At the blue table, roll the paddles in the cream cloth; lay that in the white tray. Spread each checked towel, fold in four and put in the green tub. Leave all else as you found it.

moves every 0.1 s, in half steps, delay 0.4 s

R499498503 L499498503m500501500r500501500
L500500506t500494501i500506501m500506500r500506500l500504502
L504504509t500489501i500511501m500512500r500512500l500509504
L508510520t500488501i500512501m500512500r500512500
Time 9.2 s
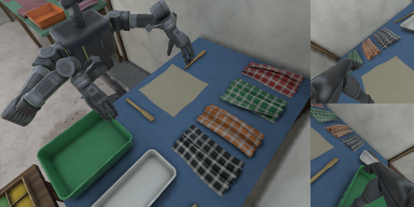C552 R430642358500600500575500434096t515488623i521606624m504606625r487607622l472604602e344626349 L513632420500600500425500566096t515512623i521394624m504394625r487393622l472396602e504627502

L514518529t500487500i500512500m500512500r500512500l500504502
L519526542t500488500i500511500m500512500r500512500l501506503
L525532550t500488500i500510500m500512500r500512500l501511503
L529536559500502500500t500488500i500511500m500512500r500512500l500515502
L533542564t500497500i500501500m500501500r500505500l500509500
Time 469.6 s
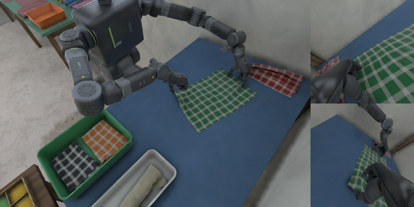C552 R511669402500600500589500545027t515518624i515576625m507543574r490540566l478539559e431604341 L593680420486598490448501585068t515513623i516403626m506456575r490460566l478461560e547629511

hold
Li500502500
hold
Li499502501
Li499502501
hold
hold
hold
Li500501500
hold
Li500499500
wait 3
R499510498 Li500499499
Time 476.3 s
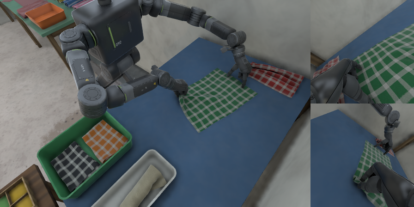C552 R512679402500600500589500545000t514541626i516556627m507545564r490542558l478541552e432610342 L593680420486598490448501585068t515513623i516403626m506456575r490460566l478461560e547629511

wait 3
Li500501500
Li500500499
hold
Li500499500
hold
Li500501500
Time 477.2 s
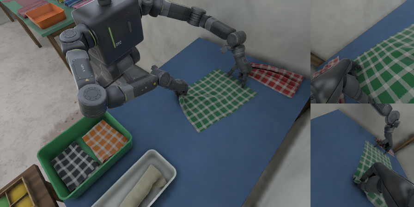C552 R512679402500600500589500545000t514541626i516556627m507545564r490542558l478541552e432610342 L593680420486598490448501585068t515512623i515404626m506456575r490460566l478461560e547629511

Li500501500
hold
R497498499499500503500
R496494500496500506500
R497488499494500511500 Li500501500
R498482501491500515500
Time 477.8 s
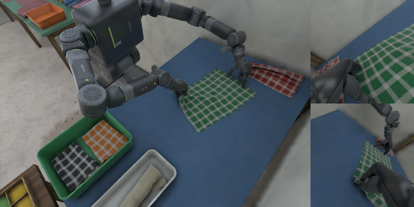C552 R512679402500600500589500545000t514541626i516556627m507545564r490542558l478541552e432610342 L593680420486598490448501585068t515513623i516403626m506456575r490460566l478461560e547629511

R498478501491500519500 Li500502500
R496478502489500520500 Li500502501
R495480498488500524500 Li500502501
R495480498485500528500 Li500502501
R495480498483500531500
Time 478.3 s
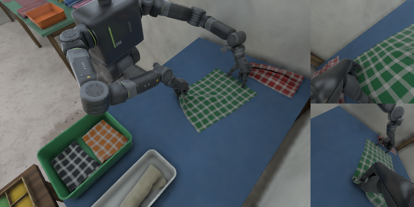C552 R511676401490599495589511544000t514541626i516556627m507545564r490542558l478541552e437605344 L593680419486598490448501585068t515513623i516404626m506456575r490460566l478461560e547629511

R493482499483500533500
R493486499485500528500e543472532 Li500501500
R495488498489500522500 Li499500499
R495492498494500511500 Li499499499
hold
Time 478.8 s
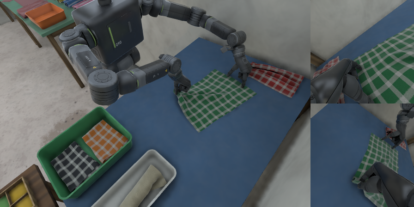C552 R510672401467593483583537541000t514541626i516556627m507545564r490542558l478541552e447598349 L593680420486598490448501585067t515513623i516405626m506456575r490460566l478461560e547629511

hold
R498498501
Li500501500
R498498501 Li500501501
Li500502501
hold
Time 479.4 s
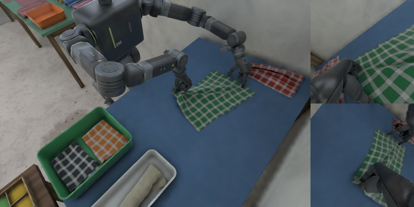C552 R509670400458588479579547539000t514541626i516556627m507545564r490542558l478541552e451595353 L593680420486598490448501585068t515513623i515404626m506456575r490460566l478461560e547629511

hold
Li500501500
Li499500500
Li499500500
Li500499500
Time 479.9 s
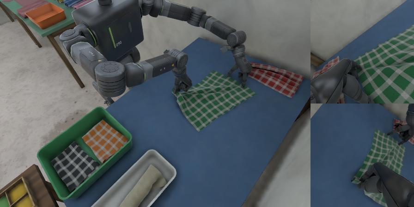C552 R509670400458588479579547539000t514541626i516556627m507545564r490542558l478541552e451595353 L593680419486598490448501585067t515513623i515405626m506456575r490460566l478461560e547629511

hold
hold
Li500498499
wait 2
Li499498500
hold
Li499500500
hold
Li499499499
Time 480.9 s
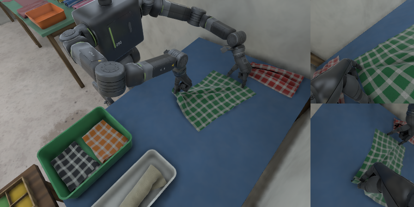C552 R509670400458588479579547539000t514541626i516556627m507545564r490542558l478541552e451595353 L593680420486598490448501585068t515512623i516403626m506456575r490460566l478461560e547629511

hold
L498498501
hold
Li500501500
Li500502501
Li500502501
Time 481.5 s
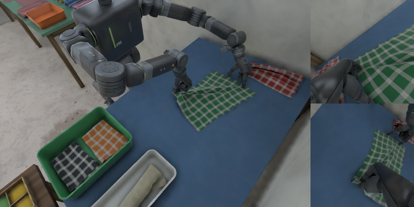C552 R509670400458588479579547539000t514541626i516556627m507545564r490542558l478541552e451595353 L593680420485598490448501585068t515513623i515402625m506456575r490460566l478461560e547629511

Li500503501
hold
hold
Li500501500
hold
hold
hold
hold
hold
Li499501500
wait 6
Li499502500
hold
Li500502501
hold
hold
hold
Li500500499
Li500499499
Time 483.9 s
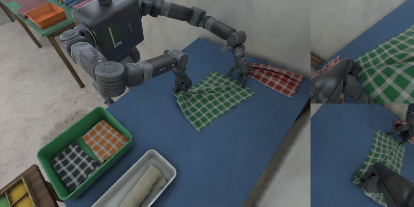C552 R509670400458588479579547539000t514541626i516556627m507545564r490542558l478541552e451595353 L593680420486598490448501585067t515513623i515405626m506456575r490460566l478461560e547629511

R498502501497500503500 Li500498499
R498508501497500508500 Li500499500
R498514501495500513500
R500516500493500514500
R500516500492500512500
R498514501495500509500 Li499500500
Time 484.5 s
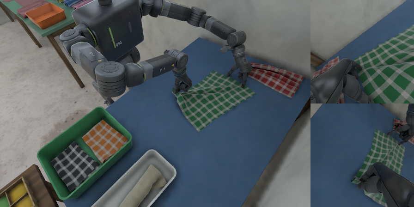C552 R509671400457588478578548539000t514541626i516556627m507545564r490542558l478541552e452595354 L593680420486598490448501585067t515513623i516405626m506456575r490460566l478461560e547629511

R498512501
R503510503 Li499501500
R509508505 Li500501500
R511506506501500497500
R511504506
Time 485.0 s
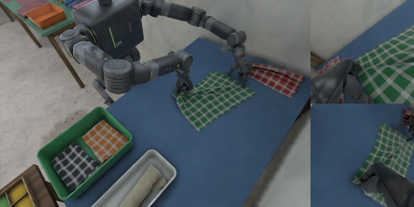C552 R509674400449582474573557536000t514541626i516556627m507545564r490542558l478541552e457597358 L593680420486598490448501585067t515513623i516405626m506456575r490460566l478461560e547629511

R511504506502500495500
R512504508503500492500
R509504507507500486500 Li500501501
R509502505509500481500
R509502505512500478500
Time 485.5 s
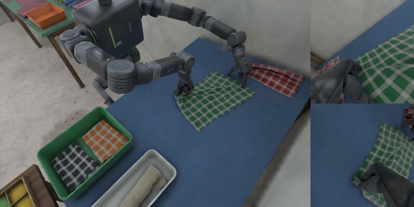C552 R511677401449582475574557537000t514541626i516556627m507545564r490542558l478541552e458599360 L593680420486598490448501585067t515513623i516405626m506456575r490460566l478461560e547629511

R508502503513500475500e472506475
R506502504513500473500 Li500500499
R503502503514500471500 Li499499499
R501502502514500471500 Li499498499
R500502500516500470500 Li500498500
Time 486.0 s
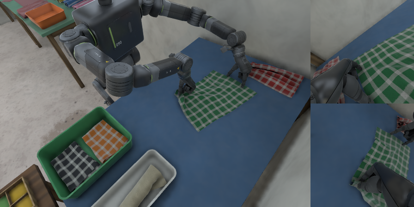C552 R515678403461590481581543540000t514541626i516556627m507545564r490542558l478541552e454601356 L593680420486598490448501585067t515513623i516406627m506456575r490460566l478461560e547629511

R500502500515500472500
R500502500512500478500
R498502501508500484500
R498502501505500491500
hold
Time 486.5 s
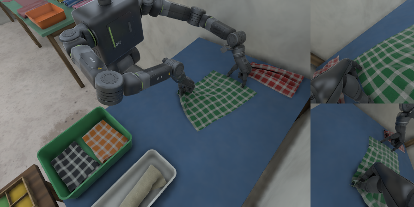C552 R517679404484598491588518544000t514540626i516555627m507545564r490542558l478541552e444605348 L593680420486598490448501585068t515513623i515404626m506456575r490460566l478461560e547629511

hold
hold
hold
hold
hold
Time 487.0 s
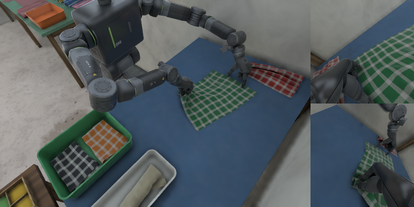C552 R518679405494600497589507545000t514541626i516555627m507545564r490542558l478541552e441607347 L593680420486598490448501585068t515513623i516403626m506456575r490460566l478461560e547629511

Li500499500
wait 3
Li499499499
hold
Li499498499
Li500499500
hold
Li500501500
hold
hold
Li500502501
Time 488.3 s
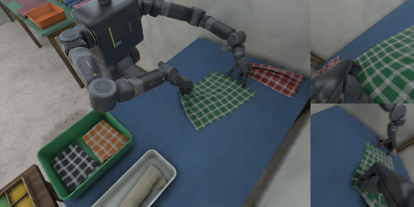C552 R518679405494600497589507545000t514541626i516555627m507545564r490542558l478541552e441607346 L593680420486598490448501585069t515512623i515402625m506456575r490460566l478461560e547629511

Li501502501
Li501503501
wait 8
Li499502500
hold
hold
hold
L498492501
L496486502500498500500
L496478502
L494476502500496500500i500492499
L489478505502492499500i500490498
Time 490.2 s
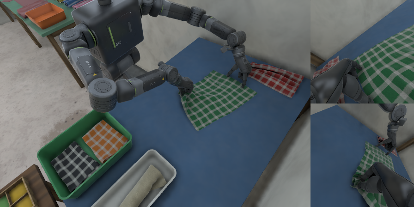C552 R518679405494600497589507545000t514541626i516555627m507545564r490542558l478541552e441607346 L593680420485598490448501585067t515513623i515404626m506456575r490460566l478461560e547629511

L481486512501488497500i500492498
L470490521503484497500
L462492529503480497500
L458492528501478497500
L459496528501480497500
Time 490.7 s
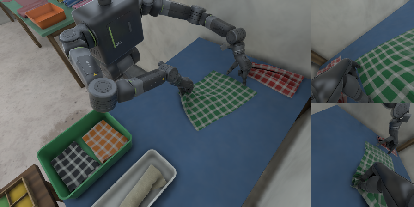C552 R518679405494600497589507545000t514541626i516555627m507545564r490542558l478541552e441607346 L591676421487599490443500582071t515513623i515397624m506456575r490460566l478461560e547627514

L463502526502482499500
L466508523502486499500
L471514519500488500500
L477516514500492500500
L486516508
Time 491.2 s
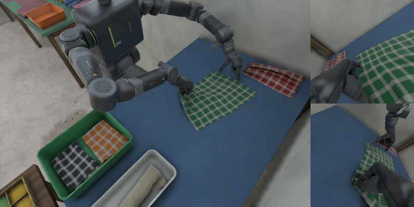C552 R518679405494600497589507545000t514541626i516555627m507545564r490542558l478541552e441607346 L583675428491599490431501572072t515513623i515395624m506456575r490460566l478461560e544626525

L494514502
L497510499
L500506500500500500500
L498502501
L498500501
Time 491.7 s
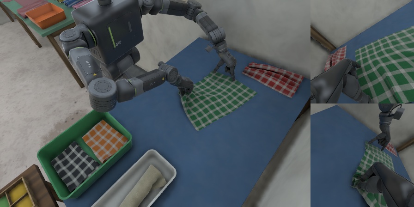C552 R518679405494600497589507545000t514541626i516555627m507545564r490542558l478541552e441607346 L578679431491599489426501568072t515513623i515395624m506456575r490460566l478461560e543627528

hold
Lt500499500
hold
hold
hold
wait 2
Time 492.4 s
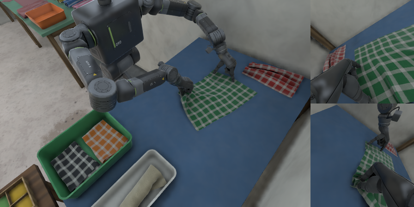C552 R518679405494600497589507545000t514541626i516555627m507545564r490542558l478541552e441607346 L579680431491599490426500568073t515513623i515394624m506456575r490460566l478461560e542628528

hold
R495502498502500495500t501511496i502487496 Lt500498500
R492502497504500490500t501501499i501497499m500499503r500499502l500500502
R490504496507500486500t501488499i499510499m500499507r500499506l501498505 L499498498500502500500
R488504496508500488500t501483498i499517499m500499509l500499503 L500498500500504500500t500498500
R488502496505500491500t501482498i499519499 L502498499t500497500
R490502496t500483499i499511500r500500502l500500502 L501498502499504498500t500497501
R490502496t500488499r500500502l500500502 L503498501499504498500i501500500
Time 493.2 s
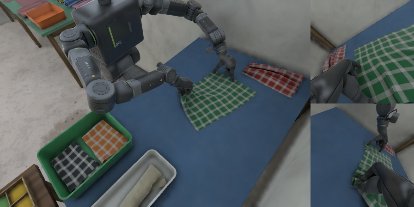C552 R517679404500600499589501545000t515537626i516555627m507543568r490541560l478540555e438609345 L579680431491599490427500568072t515512622i515394624m506456575r490460566l478461560e542628528

R488502496t500492500 L503498501500506500500
R487502495500498500500r500500502l500500501 L503500501500506500500
R487500495i500499500e493494494 L501500502i500498499
R487502495t501502501i501494499l501499501e491494493 L501500502499504498500t498498500
R485502495t500508500i501490498m500500497r500500497l501500499e491498495 L501500502500506500500i499497499
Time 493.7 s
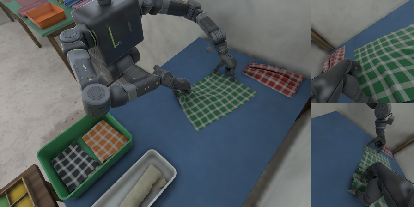C552 R515679404504600501589496545026t515517623i515573626m507543574r490541565l478540558e434611343 L580680431491599490429500571069t516510623i516396624m506456575r490460566l478461560e543627528

R485502495500498500500l501500497 L503500503500508500500
R485502495t500502501i499505501m499500501r500500501l500500501 L503500503500506500500t498499500i499496498
R487502495i499508501r500500502l500500502 L503500503499506498500i500498499
R484502493t501497502l500500502 L503500503499508498500i500499500
R482502492t501496501 L505500502500510500500i500499500
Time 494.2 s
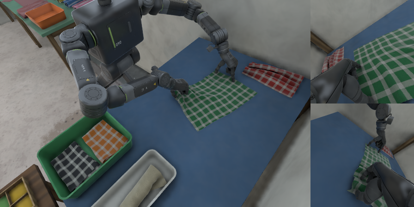C552 R512679403504600502589496546016t514522623i516564624m507543572r490541564l479540557e432610342 L580680431490599490433500574068t516508623i515395624m506456575r490460566l478461560e543627528

R480502493500498500500t501495501 L505500502500510500500
R482504492t501495501 L505500502500508500500
R482504492t501494501 L505500502499508498500
R484504493 L505500502499508498500i500499500
R485504495t501494501 L505500502499508498500
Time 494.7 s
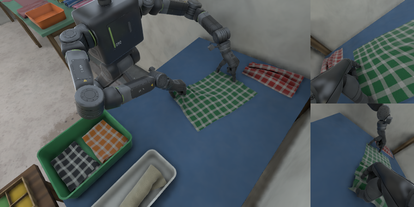C552 R509679402504600502588496547019t515524624i515572625m506543574r490541566l479539559e429610341 L582680432489599491437500578068t516508623i515395624m506456575r490460566l478461560e543626528

R487504495 L503500501500506500500
R490504496 L503500501500504500500
Rt501495500 Le503494501
R495504498500498500500
hold
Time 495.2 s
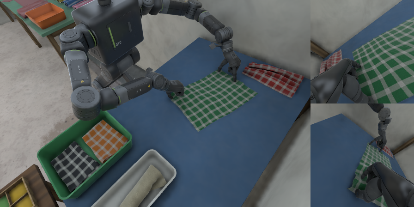C552 R507679401504600502588496547021t515522625i515572625m506543574r490541566l479539559e426609340 L584680433489599492442500582068t516508623i515395624m506456575r490460566l478461560e543626528

hold
Rt500496500
Lt498499500
Rt500497501
hold
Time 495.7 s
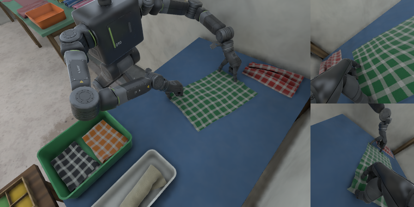C552 R506679401504600502588496548023t516520625i515572625m506543574r490541566l479539559e426609339 L584680433489599492443500582068t516508623i515394624m506456575r490460566l478461560e544625528

hold
Rt499498500
hold
Rt499498500
Rt499499500
hold
hold
hold
hold
Rt499499501
hold
Rt499500500
Rt499500500
hold
hold
hold
hold
Rt499500500
hold
hold
hold
hold
hold
Rt499501500
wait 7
Lt499500500
hold
hold
hold
hold
Rt499501499
hold
hold
Rt499501500
hold
hold
hold
Rt499501501 L496500502
R497502499 L495500504
R496502500 L496500506
R494504500 L495500509
L495500509
R496502500t501499500 L494498507
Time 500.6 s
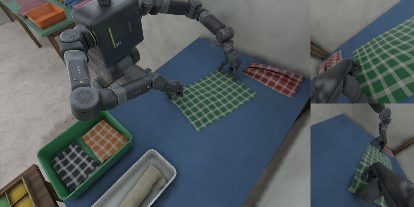C552 R506679401504600502588496548021t515522624i515572625m506543574r490541566l479539559e425609339 L584680433489599492443500582068t515508623i515394624m506456575r490460566l478461560e544625528

R496496500500502500500 L497492503
R497488499t502498500 L496484502
R498480501500504500500 L497476499
R498476501 L497474499t500503500
L497482499t500504500
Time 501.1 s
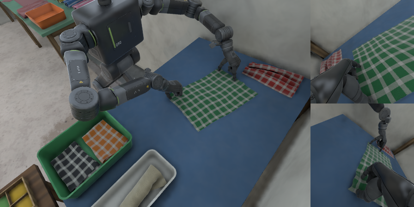C552 R505679401504600502588496548019t513523624i515572625m506543574r490541566l479539559e425609339 L583680435489599492443500582068t515508623i515394624m506456575r490460566l478461560e543624530

R497492499
hold
hold
hold
hold
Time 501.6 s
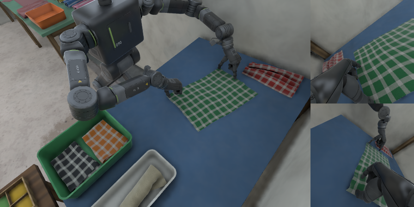C552 R505676401504600502589496546021t515521624i515572625m506543574r490541566l479539559e425608339 L583676435489599492443501582071t514512623i515394624m506456575r490460566l478461560e544623530

hold
L497496499
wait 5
R499496498500504500500t500495500i500506500 L497496499t501490502i500510502
R500494496500508500500t500491500i500509500 Lt501484502i500516502
R503490492501514502500 L500492494501500497500t500485501i500515501
R506488489499520503500 L501490491t500490500i500511500
R510484487498526501500 L502488488503502497500t500491500i500509500
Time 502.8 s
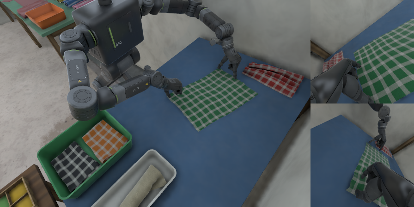C552 R505676401503600502589496546022t515521624i515573625m506543574r490541566l479539559e425608339 L583676434489599492443501582071t515512623i515395624m506456575r490460566l478461560e544623530

R509482485500532500500e506500504 L502488490t500496500i500504500
R513480484500536500500e508498503 L504486488503500497500t500497500i500503500
R514480481498538501500e510502504 L504486488503500497500t500498500
R514480481499540503500 L503488486505500496500
R513480479499542503500 L504486483505500496500t500502500
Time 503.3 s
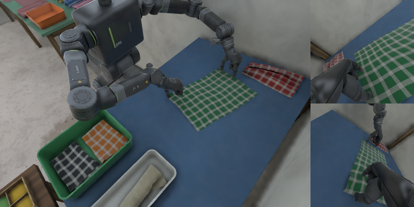C552 R507673399502600501595498532034t515512624i515581625m506543574r490541566l479539559e425609339 L584675433490599493444500583040t515491625i515417626m506456575r490460566l478461560e544623528

R513482479501542502500 L504486483t500497499i500505499m500500498r500500499l501500499
R513486479500542500500 L503488486502500495500t500500499i500501500m500500499r500500501l501500500
R514488481500540500500 L501492487t500498500i500502500
R513492484498538501500 L501492487503500497500i500498500m500500501
R511496485498536501500 L504494488503500497500
